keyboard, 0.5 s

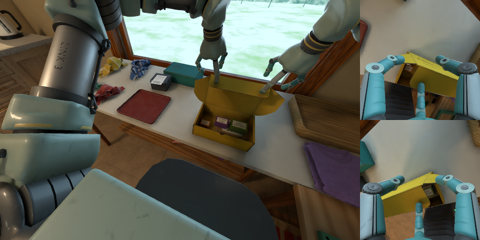R 357 256 413, 1 94 34, 18 33 -93, 79, tips 0 -45 147, 39 22 146, -46 24 146. L 141 257 502, 23 94 24, 78 -33 53, 79, tips 0 45 147, 39 -22 146, -47 -24 146. Base. Head 23 49. Camera 521, 0 75 66, 100 0 0

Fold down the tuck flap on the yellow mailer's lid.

R> x6 middle 6 -1 1 L> x7 middle 6 2 0
